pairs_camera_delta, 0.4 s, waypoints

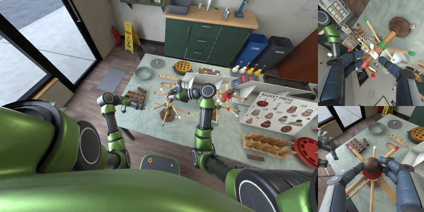R 83 -87 686, -43 -21 88, 83 -49 28, 28, tips 0 -23 144, 12 23 146, -12 23 146. L -112 -3 741, 93 24 26, -17 -33 93, 34, tips 0 26 145, 12 -25 147, -12 -25 147. Base. Camera 898, 0 -50 -87

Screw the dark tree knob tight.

R: position x=-3 y=+0 z=+1 rotation rx=-0.2 ry=+14.1 rz=+24.3 grip=-15 thumb thumb_x=+0 thumb_y=+23 thumb_z=-9 index index_x=+0 index_y=-21 index_z=-7 middle middle_x=+0 middle_y=-21 middle_z=-7 | L: position x=+0 y=+0 z=+0 rotation rx=+0.0 ry=-0.1 rz=+0.0 grip=+1 thumb thumb_x=+0 thumb_y=+0 thumb_z=+0 index index_x=+0 index_y=+0 index_z=+0 middle middle_x=+0 middle_y=+0 middle_z=+0 | base forward=+0 left=+0 turn_left=+0.0
